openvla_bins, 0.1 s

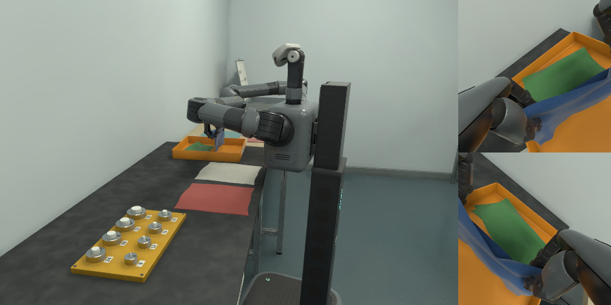R -50 -136 1920, 15 97 19, -99 13 10, 0, tips 18 33 123, 24 47 124, 6 49 125, -12 45 119. L -73 -88 1741, 15 94 32, 97 -8 -23, 0, tips 18 -45 120, 25 -60 125, 6 -59 123, -13 -56 121. Base. Camera 523, 2 -96 -28

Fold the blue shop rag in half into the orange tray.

128 128 128 128 128 128 0 128 128 128 128 128 128 128 128 128 128 128 128 128 129 128 128 128 128 0 128 128 128 128 128 128 128 128 128 128 128 128 128 128 128
